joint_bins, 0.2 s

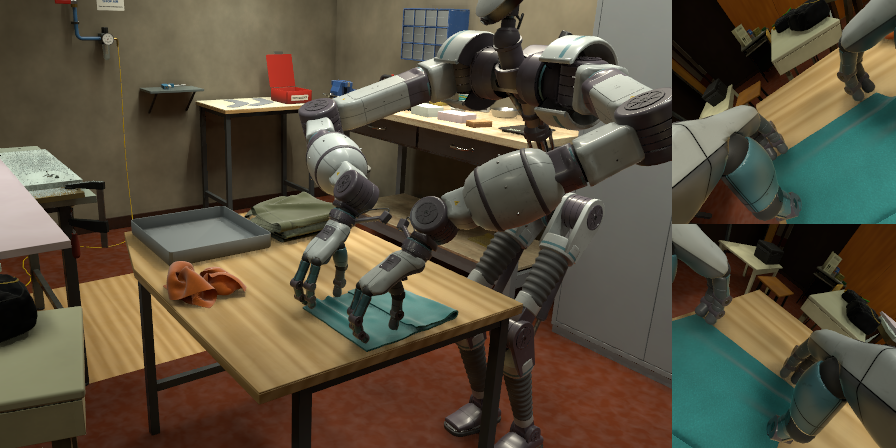R joints 100 20 -95 91 36 -66 76, 778 103 756, 0 0 -100, 99 16 0, 64, tips 21 15 154, 30 100 155, 6 100 154. L joints 116 55 -118 103 39 -43 77, 766 292 754, 1 -1 -100, -100 0 -1, 65, tips 21 -15 153, 30 -100 155, 6 -101 154. Torso joints 420. Base. Camera 1522 1250 1372, -53 -79 -31, -83 55 3

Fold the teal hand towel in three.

126 128 128 130 124 124 134 138 128 128 128 128 128 128 128 128 128 127 128 128 127 128 131 126 138 128 128 128 128 128 128 128 128 128 128 128 128 128
